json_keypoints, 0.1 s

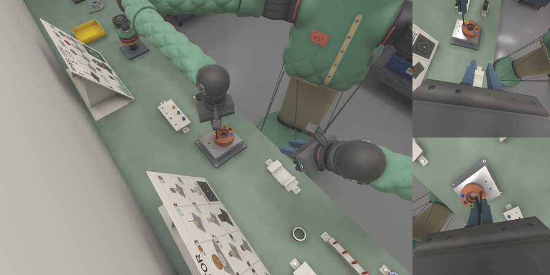R 620 -218 146, 1 0 -100, 72 -69 0, 4. L 622 20 208, -28 -65 -71, -91 40 0, 25. Base. Camera 1000 23 809, -42 -32 -85, -51 86 -7
{"right": {"points": [619.8, -218.2, 266.2, 611.6, -209.8, 146.2, 629.3, -226.6, 146.3]}, "left": {"points": [656.1, 98.0, 293.2, 601.7, 29.3, 208.3, 642.4, 11.3, 208.4]}, "base": [0.0, 0.0, 0.000]}

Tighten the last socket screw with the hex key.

{"right": {"points": [620.1, -217.8, 259.7, 613.6, -210.9, 139.7, 628.1, -224.7, 139.7]}, "left": {"points": [656.2, 98.3, 292.9, 601.9, 29.3, 208.1, 642.6, 11.4, 208.3]}, "base": [0.0, -0.1, 0.000]}
